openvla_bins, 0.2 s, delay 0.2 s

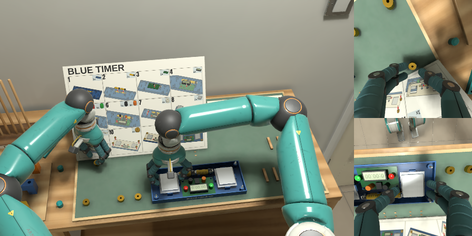R -24 173 1089, -2 68 74, -99 8 -10, 56, tips 0 -37 145, 12 36 147, -12 36 147. L -253 117 1146, 1 67 74, -89 -33 31, 20, tips 0 19 145, 12 -18 147, -12 -18 146. Base. Camera 985, 1 -67 -74

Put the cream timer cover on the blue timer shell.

128 128 128 128 128 128 116 128 128 128 128 128 128 128 128 128 128 128 128 128 128 128 42 128 128 128 128 128 128 128 128 128 128 128 128
